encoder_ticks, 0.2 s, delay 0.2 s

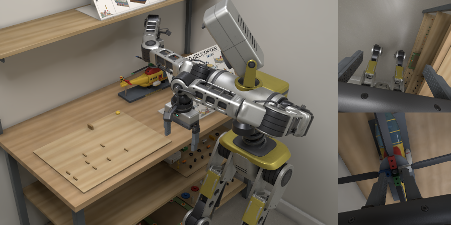R joints 119 88 54 51 94 96 45, -166 -722 167, 0 0 -100, 8 100 0, 28. L joints 119 13 -90 85 117 -98 74, 403 2 322, 0 0 -100, 0 -100 0, 110. Torso joints 384. Base. Camera 1305 817 1200, -61 -59 -54, -70 71 2
3406,3048,2657,2634,3113,3140,2560,28,3398,2196,1024,3017,3384,928,2893,110,384,0,0,2048

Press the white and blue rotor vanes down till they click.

3410,3049,2662,2635,3108,3133,2557,28,3398,2196,1024,3017,3384,928,2893,110,384,0,0,2048
